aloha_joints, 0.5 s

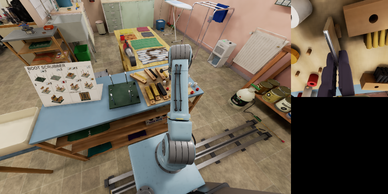R joints 21 53 -10 76 -6 60 40, 615 -283 46, 0 0 -100, 100 0 0, 5. Torso joints 484. Base. Head -19 52. Camera 11 160 665, 59 -20 -78, -32 -95 0
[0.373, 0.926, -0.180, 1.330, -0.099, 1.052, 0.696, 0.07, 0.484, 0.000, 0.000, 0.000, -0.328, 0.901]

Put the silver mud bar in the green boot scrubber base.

[0.293, 0.823, -0.242, 1.352, -0.112, 1.162, 0.820, 0.00, 0.484, 0.000, 0.000, 0.000, -0.329, 0.900]
